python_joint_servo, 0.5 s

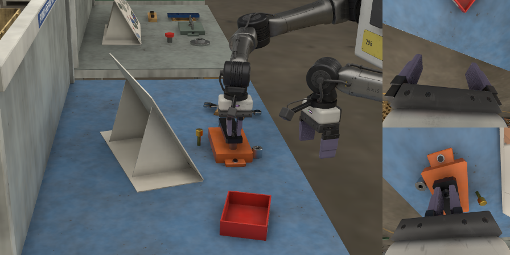R joints 78 8 -92 72 79 -83 -10, 569 24 90, 0 0 -100, 96 -26 0, 16. L joints 72 64 -71 106 83 -95 41, 491 369 191, 0 0 -100, 0 -100 0, 94. Torso joints 384. Base. Camera 1174 1531 787, -27 -88 -39, -96 29 2
right.servo_j([1.355, 0.140, -1.610, 1.262, 1.386, -1.440, -0.167])
right.gripper.move(0.016)
left.servo_j([1.249, 1.116, -1.237, 1.855, 1.449, -1.651, 0.711])
left.gripper.move(0.094)
torso.move(0.384)
base.move(0.000, 0.000, 0.000)

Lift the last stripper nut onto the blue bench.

right.servo_j([1.382, 0.139, -1.650, 1.263, 1.422, -1.415, -1.255])
right.gripper.move(0.000)
